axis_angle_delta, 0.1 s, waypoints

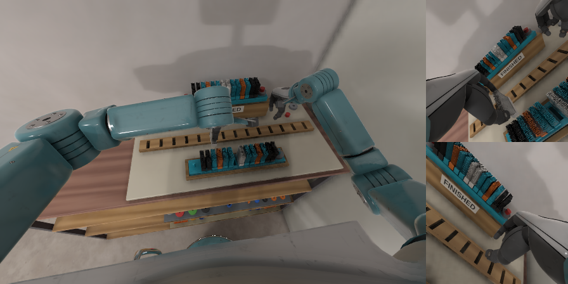R 548 -313 912, -1 1 -100, 100 0 -1, 17, tips 15 24 124, 15 69 125, 7 43 73. L 457 -61 961, 0 0 -100, -100 0 0, 29, tips 15 -17 124, 15 -77 125, 6 -45 62. Base. Camera 133 -11 1369, 56 -9 -82, -15 -99 0

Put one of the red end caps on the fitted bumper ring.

right position: 4.7 -8.8 0.0; rotation: -0.44 -0.80 -0.40 0.5; gripper: 1.8; thumb: 0.0 0.0 0.0; index: 0.0 0.1 0.0; middle: 0.0 0.0 0.1
left position: -4.0 -6.5 -1.0; rotation: -0.86 0.40 -0.32 0.1; gripper: 1.4; thumb: 0.1 -1.6 -0.3; index: 0.2 1.6 -0.3; middle: 0.0 0.0 0.0
base: 0.0 0.0 0.0
